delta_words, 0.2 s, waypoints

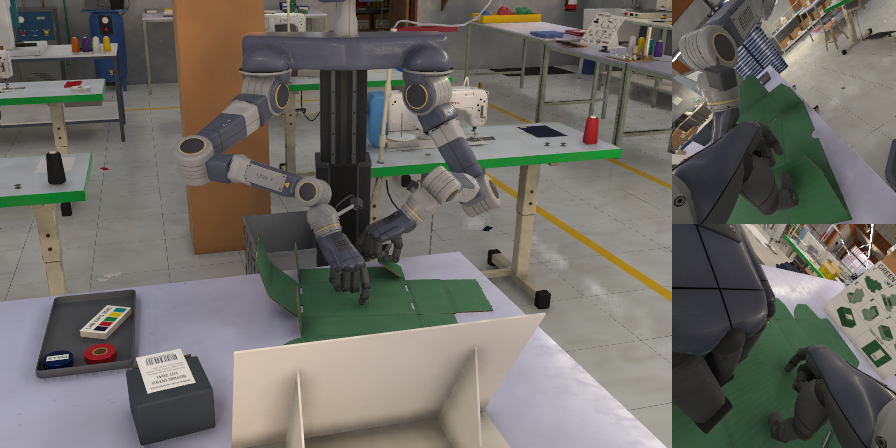R 31 720 1422, 0 100 -1, 60 -1 -80, 42, tips 13 9 119, 16 87 121, 7 43 74, -10 40 66, -21 39 60. L 93 695 1529, -15 99 -3, 96 16 21, 16, tips 16 -25 105, 17 -68 107, 6 -43 74, -10 -40 65, -21 -39 59. Base. Camera 732, 0 36 93, 100 0 0

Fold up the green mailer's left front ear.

R left 1 down 14 away 2 tipaway 1 close 3t501501501i502496501m500500500r500500500l500500500 L left 6 down 14 near 1 tipaway 0 close 6t501497500i501504499m500500498r500499497l500499499 B500500500
